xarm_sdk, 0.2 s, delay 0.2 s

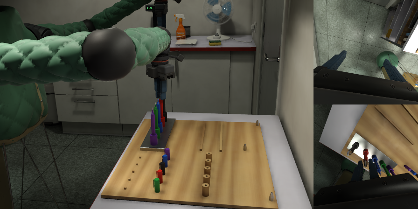R 620 128 148, -1 0 -100, 75 -66 0, 17. L 538 692 319, 0 0 -100, 0 -100 0, 110. Base. Camera 842 -1095 555, -18 92 -34, 98 18 -4
right.set_servo_cartesian([620.4, 127.8, 147.8, -179.9, 0.3, 48.9])
right.set_gripper_position(132)
left.set_servo_cartesian([537.8, 692.0, 319.5, 180.0, 0.1, 0.1])
left.set_gripper_position(850)
base.move(0.0, 0.0, 0.0)

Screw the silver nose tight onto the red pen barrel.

right.set_servo_cartesian([620.5, 127.5, 147.9, -180.2, 0.1, 100.9])
left.set_servo_cartesian([537.5, 692.0, 319.6, 180.0, 0.0, 0.0])
